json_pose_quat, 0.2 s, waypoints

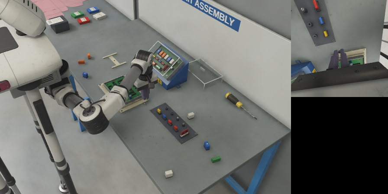R 585 -207 94, 0 -1 -100, -100 1 0, 8. Base. Camera 22 -1075 1044, 40 62 -68, 83 -55 -1
{"arm": {"position": [0.585, -0.207, 0.094], "rotation": [0.004, 0.702, -0.712, 0.004], "gripper": 0.008}, "base": [0.000, 0.000, 0.000]}

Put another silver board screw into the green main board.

{"arm": {"position": [0.548, -0.161, 0.093], "rotation": [0.003, 0.702, -0.712, -0.001], "gripper": 0.000}}
